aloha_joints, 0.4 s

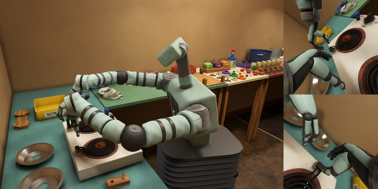R joints 103 36 -67 65 94 -79 57, 687 -27 136, 0 0 -100, 94 34 0, 33, tips 13 17 105, 20 62 105, 5 62 105. L joints 93 50 -58 75 120 -79 7, 635 93 135, -1 0 -100, -50 87 0, 80, tips 13 7 104, 20 -85 106, 5 -86 106. Torso joints 169. Base. Camera 429 987 663, -11 -92 -37, -99 12 1
[1.632, 0.870, -1.004, 1.312, 2.094, -1.385, 0.115, 0.99, 0.013, 0.007, 0.104, 0.020, -0.085, 0.106, 0.005, -0.086, 0.106, 1.802, 0.625, -1.172, 1.141, 1.643, -1.377, 0.992, 0.41, 0.013, 0.017, 0.105, 0.020, 0.062, 0.105, 0.005, 0.062, 0.105, 0.169, 0.000, 0.000, 0.000]

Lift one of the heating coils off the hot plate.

[1.546, 0.852, -1.012, 1.349, 2.004, -1.298, 0.092, 1.00, 0.013, 0.008, 0.104, 0.020, -0.085, 0.106, 0.005, -0.086, 0.106, 1.741, 0.634, -1.186, 1.185, 1.579, -1.324, 1.006, 0.32, 0.013, 0.022, 0.105, 0.020, 0.058, 0.105, 0.005, 0.058, 0.105, 0.169, 0.000, 0.000, 0.000]
